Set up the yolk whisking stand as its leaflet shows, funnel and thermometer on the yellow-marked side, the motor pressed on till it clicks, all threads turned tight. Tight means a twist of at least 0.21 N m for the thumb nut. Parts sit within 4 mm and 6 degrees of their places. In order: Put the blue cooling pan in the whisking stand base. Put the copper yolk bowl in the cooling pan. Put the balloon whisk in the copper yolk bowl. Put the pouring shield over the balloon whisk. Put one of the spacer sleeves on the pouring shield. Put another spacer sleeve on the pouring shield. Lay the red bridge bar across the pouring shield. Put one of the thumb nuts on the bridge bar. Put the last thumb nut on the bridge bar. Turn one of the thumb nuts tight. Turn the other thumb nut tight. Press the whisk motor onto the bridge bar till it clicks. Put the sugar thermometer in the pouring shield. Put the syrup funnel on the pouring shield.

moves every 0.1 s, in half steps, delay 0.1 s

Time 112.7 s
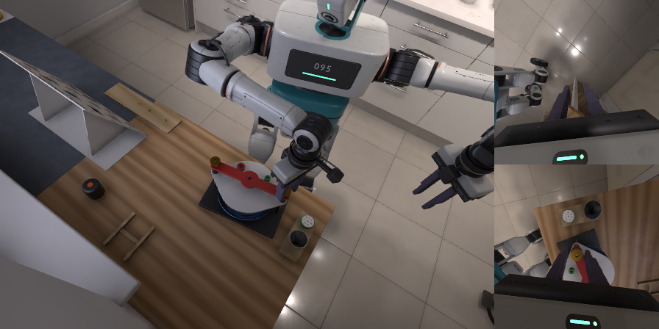C558 R542672338500600500419500441040e485606387 L635665332500600500524500403034e690611380

R500454500500494500500
R502454500500480500500
R500468500500462500500
R500470498500448500500
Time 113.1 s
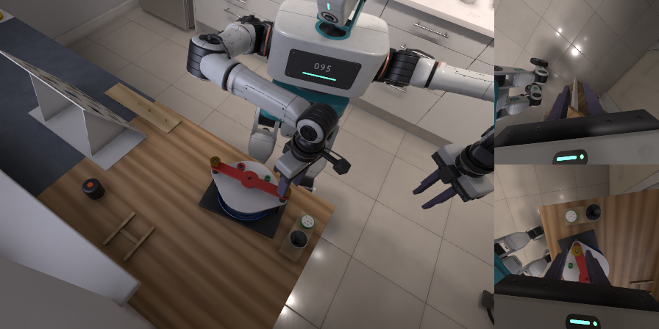C558 R542664338500600500429500429044e486603387 L635665332500600500524500403034e690611380

R500468498500438500500
R500466500500434500500
R500468500500434500500
R500468500500434500500
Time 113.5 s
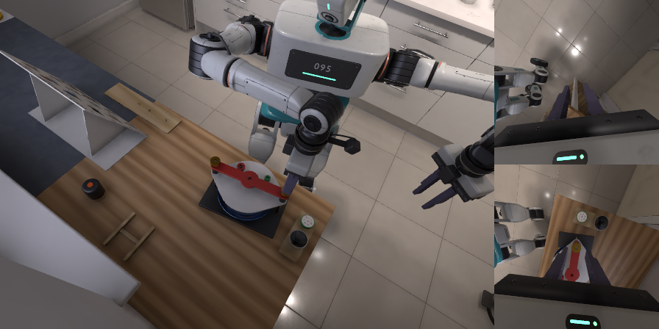C558 R542657337500600500464500407044e487602387 L635665332500600500524500403034e690611380

R500468500502434500500
R500466500500434500500
R500466500500434500500
R500466500500432500500e510484504
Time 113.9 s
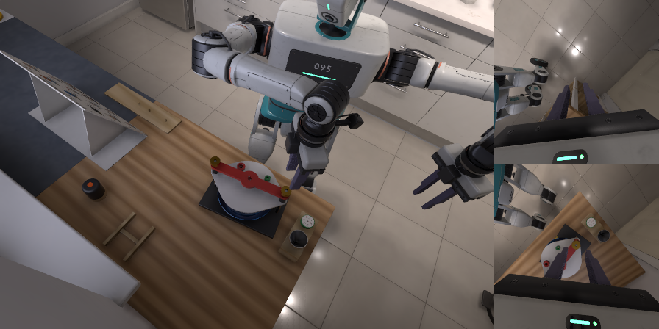C558 R542650337500600500514500401044e488601387 L635665332500600500524500403034e690611380

R500468500500432500500e510472510
R500468500500436500500e512474508
R500470500500438500500e514478506
R500474500500446500500e512478508
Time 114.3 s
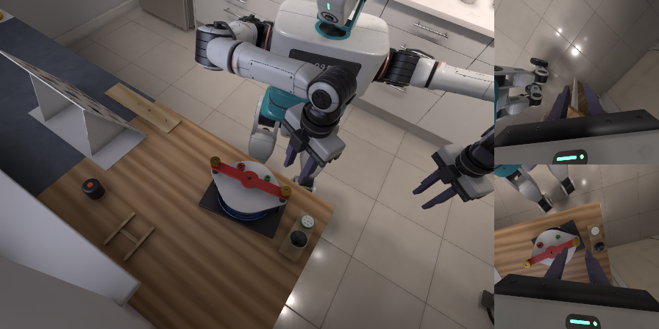C558 R542643337500600500559500419044e491597389 L635665332500600500524500403034e690611380

R500478500500456500500e510484506
R500484500500470500500
R500492500500482500500
R500496500
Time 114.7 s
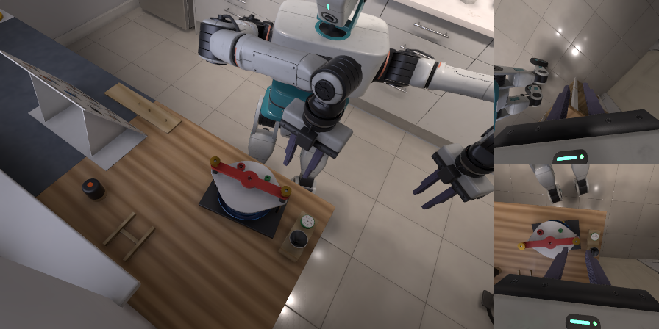C558 R542638337500600501581500441044e493593390 L635665332500600500524500403034e690611380

hold
hold
hold
B500500495
B500500483
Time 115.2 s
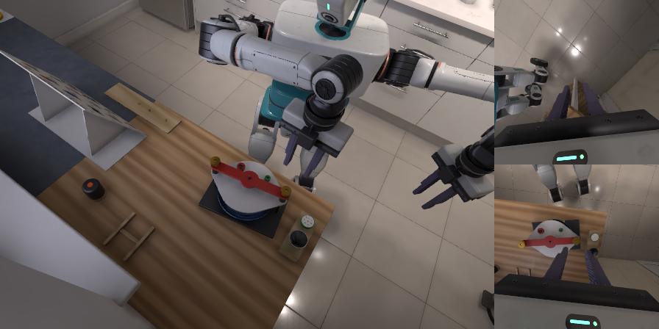C558 R542638337500600501581500441044e493593390 L635665332500600500524500403034e690611380

B500500466
R496500500 L496500500 B500500451
B500500440
B500500435
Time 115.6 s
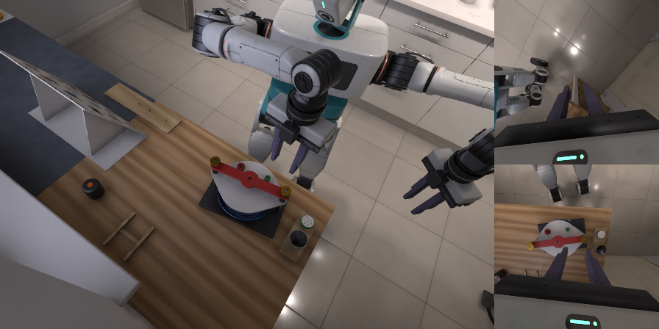C558 R531638341500600501575500434044e487593397 L623665327500600500515500401034e683611370

L498500498 B500500435
B500500442
L500500500 B500500453
B500500469
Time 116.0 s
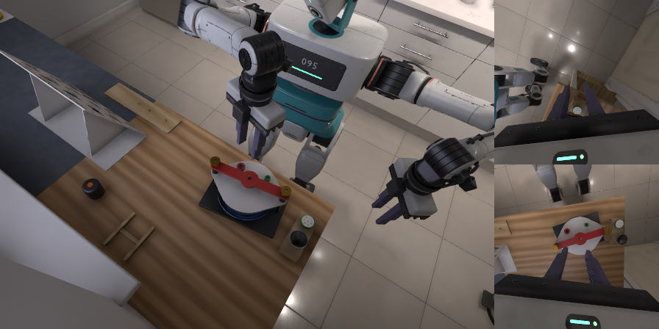C558 R510638351501600500561500421044e478593415 L598665320501600500496500400034e665611350

L504500500 B500500486
R504500498 L506500500
L504500500
hold
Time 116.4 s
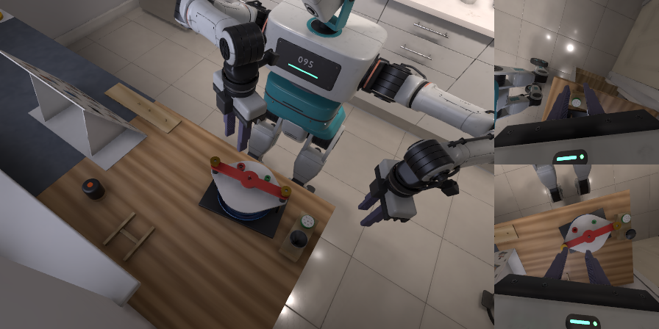C558 R505638355501600500556500417044e476593421 L591665318501600500490500400034e659611346

hold
R478502505500484500500e490496510 L488500504500480500510
R456506509500468500500e477494523 L474498511500458500500
R436520514500454500500e461510527 L462498515500444500500
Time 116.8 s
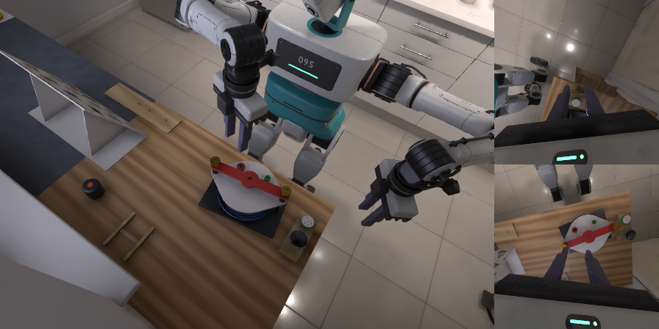C558 R502638355500600501563500422044e474593423 L589665319500600500501500400034e658610345

R431536516500446500500e453524528 L459498517500436500500
R438546514500446500500 L459498517500432500500
R454548514500450500500 L456496515500430500500
R482554511500452500500 L457498517502430500500
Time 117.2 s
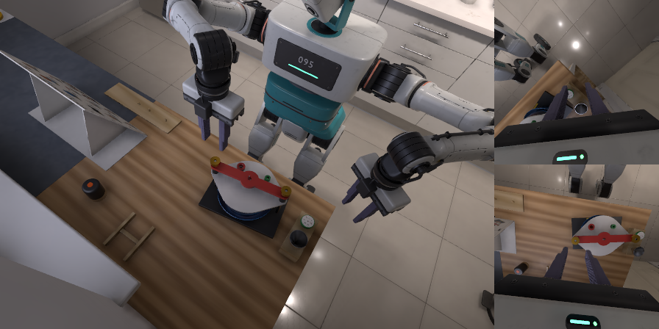C558 R490645358500600500585500448044e467597427 L582664322501600500541499409044e653607343

R506558506500454500500 L457498517502432502500e468476495
R518554503500460500500 L457498517500432502500
R518544503500466500500 L459496517500430500500
R514532502500476500500 L459498517500430500500
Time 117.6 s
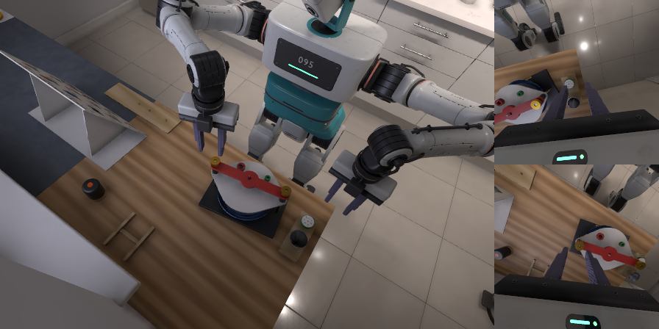C558 R490658360500600500598500483044e461605428 L571663326500600500585500447044e643601341

R508520500500484500500 L457498517500430500500
R504508500 L457498517500430500500e462474501
L457498517500432502500e462472503
L457496517500432502500e464476503
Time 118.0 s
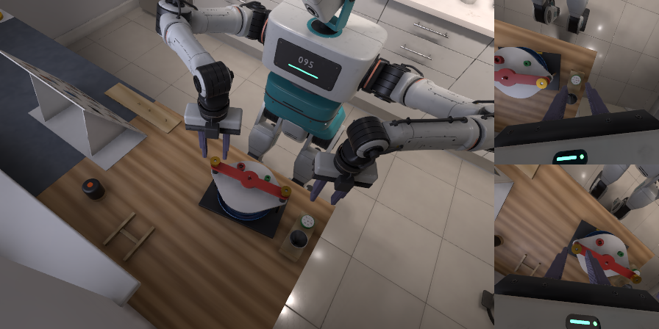C558 R491662360500600500600500493044e461606428 L561663330501600500600499497044e634595341

L458498515500430500500e460478503
L458498515500430500500e460478505
L457496517500432502500e460478507
L457496517500432502500e460478509
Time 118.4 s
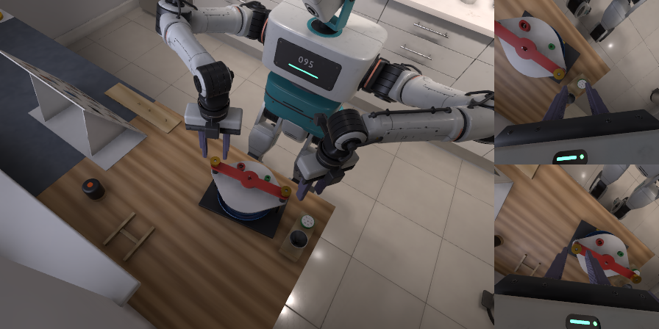C558 R491662360500600500600500493044e461606428 L553663333501600500591499541044e628592342

L459498517500434500500
L464498513500442500500
L472498511500454500500
L480500507500468502500
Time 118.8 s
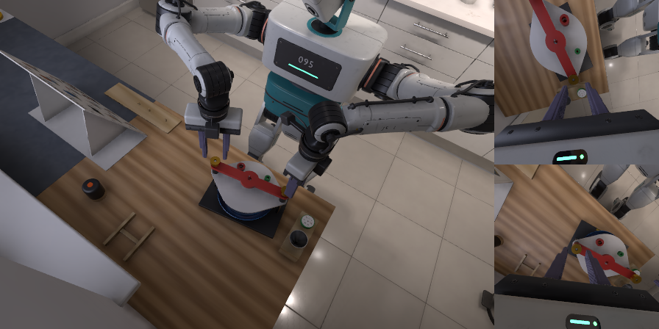C558 R491662360500600500600500492044e461606428 L545662337501600500561499579044e619588344

L488500504500480502500
L494500502
hold
hold
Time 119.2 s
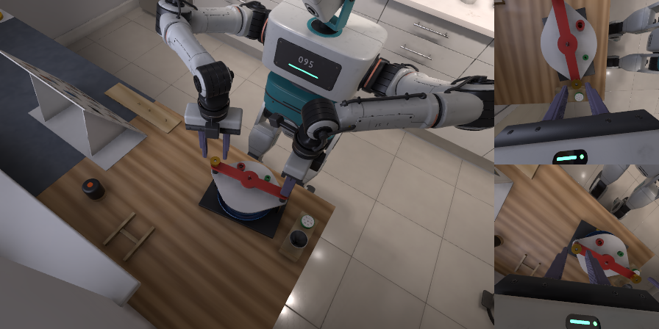C558 R491662360500600500600500493044e461606428 L542662338500600500547500588044e616586344

hold
hold
R500518500 L500516500
R500534500498500500500 L500534500498500498500
R500540498 L500540498e494506496
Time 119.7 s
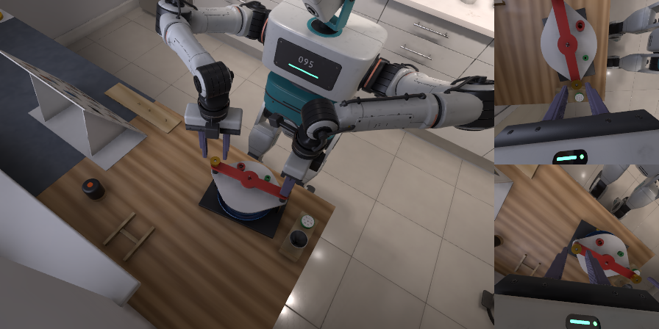C558 R491663360500600500600500492044e461607428 L541663338500600500547500588044e616587344

R500534498 L500534500e496504498
R500526500 L500524500
R500518502 L500518500
R500510500 L500510500
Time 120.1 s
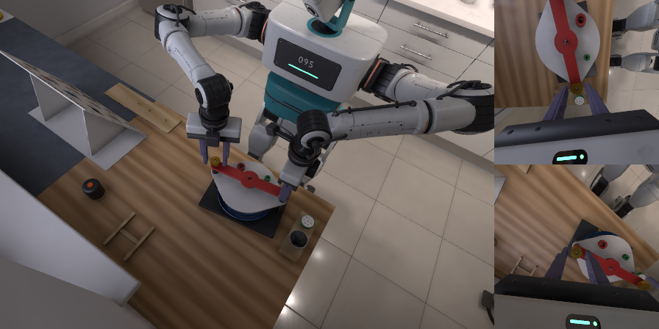C558 R491671360500600500600500493044e459611428 L541671338500600499547500588044e615589343

hold
hold
hold
R500500500500500500478 L500500500500500500478
hold
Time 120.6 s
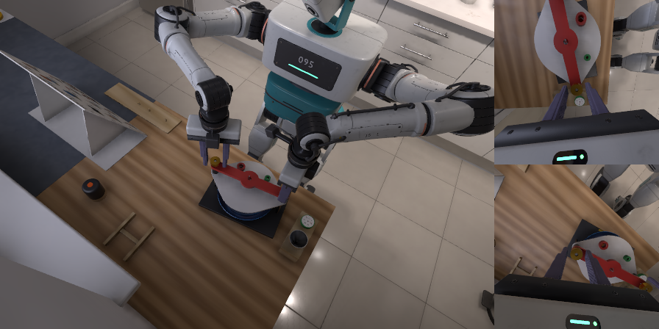C558 R491672360500600500600500492044e459611428 L541672338500600499547500588044e615589343

hold
hold
hold
hold
R500500500500526500500 L500500500500526500500
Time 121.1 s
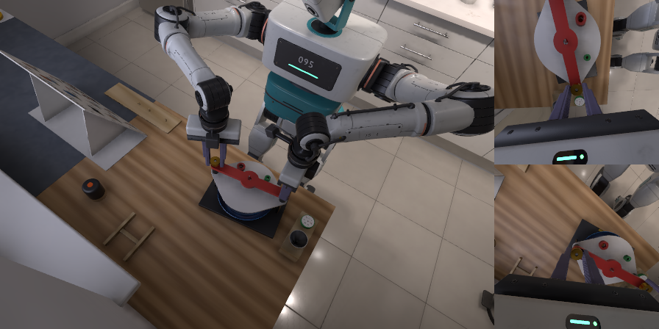C558 R491672360500600500600500492029e459611428 L541672338501600499547500588028e615589343

R500500500500574500490e504486500 L500500500500574500490
R500500500500608500500 L500500500500608500500
R500500500500618500500 L500500500500618500500e506524486
R500500500500618500500 L500500500502618500500
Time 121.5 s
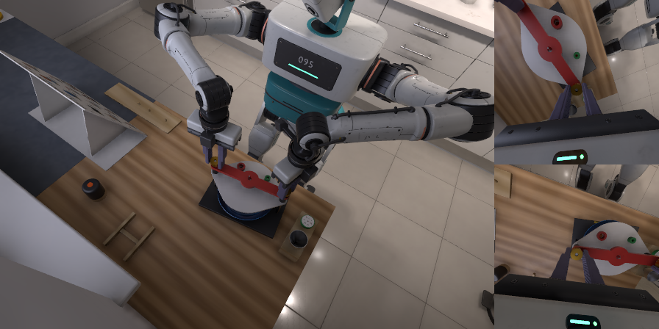C558 R491672360500600500585500448029e459609428 L541672338500600499582500557027e615592341

R502500500500618500500 L500500500502618500500e502522490
R502500500500620500500e506482502 L500500500500620500500
R502500500500620500500 L500500500500620500500
R502500498500618500500 L500500500500618500500
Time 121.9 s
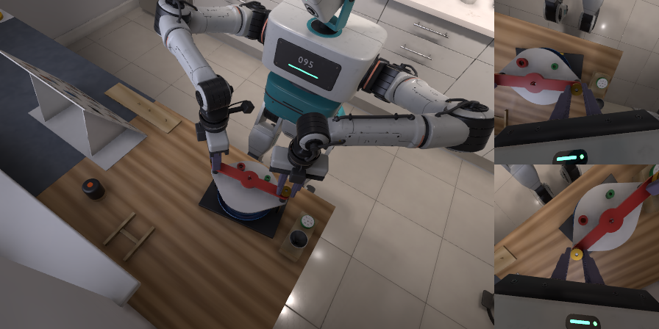C558 R491672360500600500513500401029e460606429 L541672338500600500596500471027e616597338

R502500498498618500500e506480504 L500500500500618500500e500520492
R502500498498620500500 L500500500500620500500
R502500498498620498500 L502500500500620500500e500516494
R502500498498620500500 L502500500500620498500
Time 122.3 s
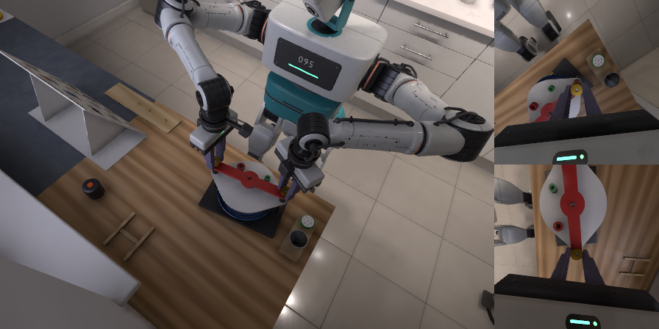C558 R491672360500600500423500436029e462601429 L541672338500600500527500404027e617603336

R502500498498618500500 L502500500500620498500
R500500498498618500500e512476504 L502500498500618500500e500514494
R500500498498620500500 L502500498500618500500
R500500498500620500500 L502500498500620500500e500512496
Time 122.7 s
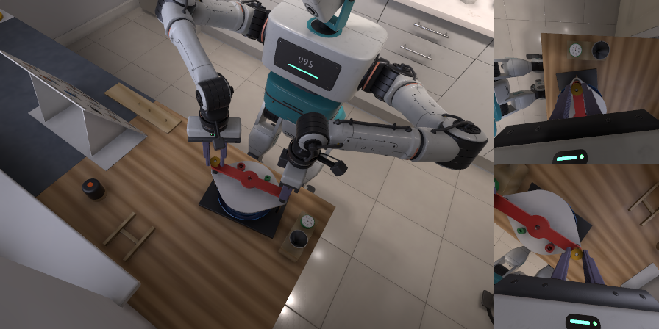C558 R491672360500600500402500520029e464596430 L541672338500600500442500419027e616607335

R500500498500618500500 L502500498500620500500
R500500498498620500500 L502500498500618500500
R500500498498620500500e518472503 L502500498500618500500e498512496
R500500498500618500500 L500500498500620500500
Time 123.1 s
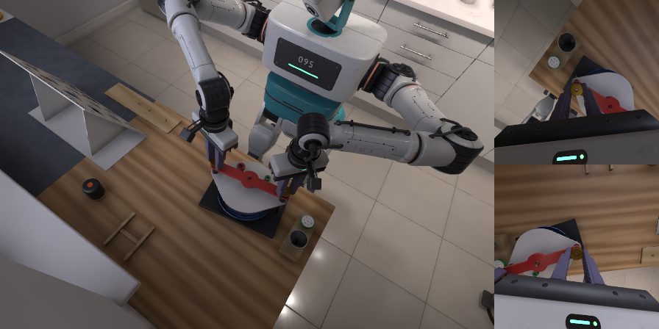C558 R491672360500600500445500584029e466593430 L541672338500600500401500484027e616610334

R500500498500618500500 L500500498500620500500e498510498
R500500498500620500500 L500500498500618500500
R500500498500620500500 L500500498500618500500
R500500498500592500500 L500500498500592500500e500506498
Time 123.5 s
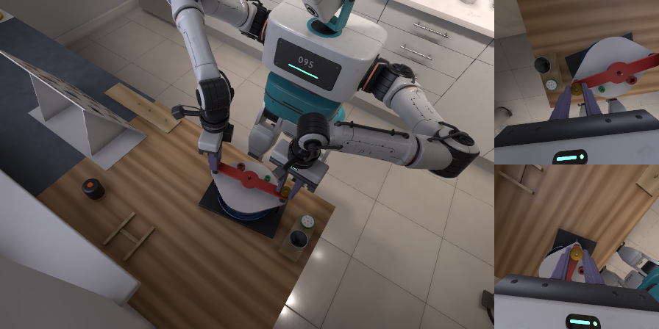C558 R491672360500600500531500595029e471588430 L541672338500600500425500567027e616612333

R500500500500544500500 L500500498500546500500
hold
R500500500500502500500
hold
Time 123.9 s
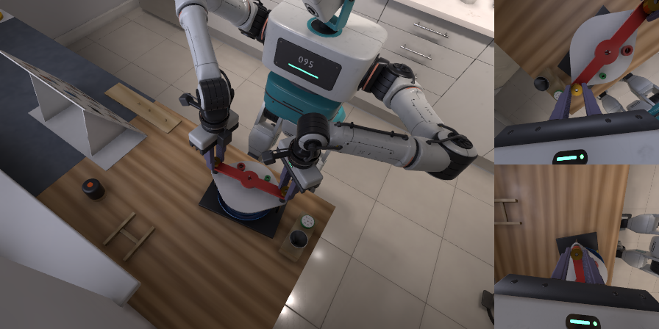C558 R491672360500600500567500574029e473585430 L541672338500600500460500592027e616613333

hold
R500500500500500500510 L500500498500500500511
R500500500500500500509
hold
hold
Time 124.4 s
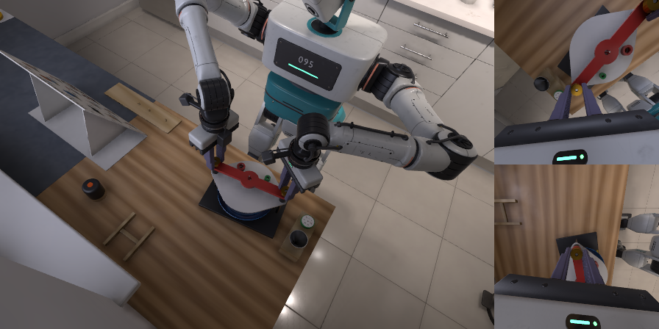C558 R491672360500600500567500574039e473585430 L541672338500600500460500592027e616613333

hold
hold
R500500500500472500500 L500500502500472500500
R500500500500424500500 L500500502500424500500
